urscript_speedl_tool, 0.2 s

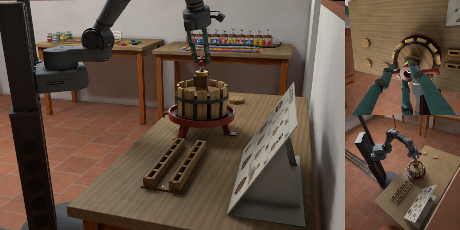R 118 251 1427, 17 95 26, 46 16 -87, 44. Base. Camera 556, -1 32 95, 100 2 0

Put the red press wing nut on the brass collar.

speedl(in_tool([-0.012, 0.003, 0.032, 0.00, 0.00, 0.00]), a=5)
rq_move(186)
set_base([0.000, 0.000, 0.00])
